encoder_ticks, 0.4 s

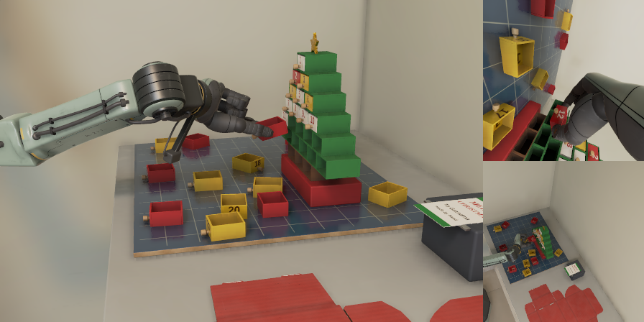R joints 21 13 98 63 -74 -137, 707 -27 123, 92 7 -38, -7 100 0, 24, tips 19 26 148, 20 84 150, 8 54 76, -13 51 67. Torso joints 636. Base. Camera 461 -938 363, 22 93 -31, 97 -23 -1
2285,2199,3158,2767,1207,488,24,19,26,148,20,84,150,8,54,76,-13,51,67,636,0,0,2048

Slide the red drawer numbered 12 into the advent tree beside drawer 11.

2284,2204,3155,2764,1209,491,8,20,36,147,21,74,148,8,54,76,-13,51,68,636,0,0,2048
